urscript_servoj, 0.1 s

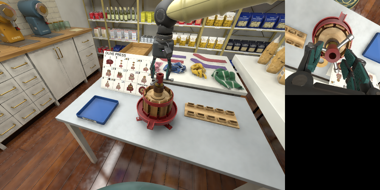R joints 142 21 56 105 -44 -73 62, 633 24 1073, -1 0 -100, 0 100 0, 55. Torso joints 494. Head 11 40. Camera 134 15 1352, 75 14 -64, 19 -98 0
servoj([2.4750, 0.3580, 0.9848, 1.8265, -0.7651, -1.2775, 1.0754])
rq_move(129)
set_torso([0.494])
set_head([0.1863, 0.6979])

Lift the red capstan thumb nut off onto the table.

servoj([2.4741, 0.3579, 0.9841, 1.8255, -0.7651, -1.2773, 1.0743])
rq_move(219)
set_head([0.1889, 0.6963])
